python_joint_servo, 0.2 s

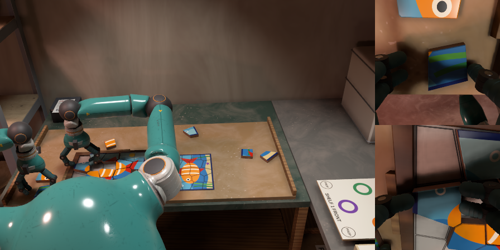R joints 125 51 -71 104 -82 94 4, 487 -38 43, 1 1 -100, -21 -98 -1, 47, tips 0 -34 131, 12 30 132, -12 31 131. L joints 116 65 -63 125 -80 96 -26, 419 119 36, -1 0 -100, -39 -92 1, 70, tips 0 44 144, 12 -43 146, -12 -43 145. Torso joints 266. Base. Camera -664 -50 900, 79 -28 -55, -36 -93 -4
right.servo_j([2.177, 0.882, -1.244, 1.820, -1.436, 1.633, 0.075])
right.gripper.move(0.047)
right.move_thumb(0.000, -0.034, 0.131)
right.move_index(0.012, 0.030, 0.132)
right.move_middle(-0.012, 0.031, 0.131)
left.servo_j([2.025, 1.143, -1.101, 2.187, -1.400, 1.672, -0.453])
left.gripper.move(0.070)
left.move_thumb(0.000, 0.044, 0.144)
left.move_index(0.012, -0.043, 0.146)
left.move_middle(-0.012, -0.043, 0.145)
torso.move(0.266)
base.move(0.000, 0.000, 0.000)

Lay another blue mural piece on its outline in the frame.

right.servo_j([2.173, 0.882, -1.245, 1.822, -1.440, 1.630, 0.076])
right.gripper.move(0.032)
right.move_thumb(0.000, -0.024, 0.127)
right.move_index(0.012, 0.022, 0.129)
right.move_middle(-0.012, 0.024, 0.129)
left.servo_j([2.021, 1.158, -1.096, 2.187, -1.398, 1.673, -0.467])
left.move_index(0.012, -0.043, 0.145)
left.move_middle(-0.012, -0.042, 0.145)
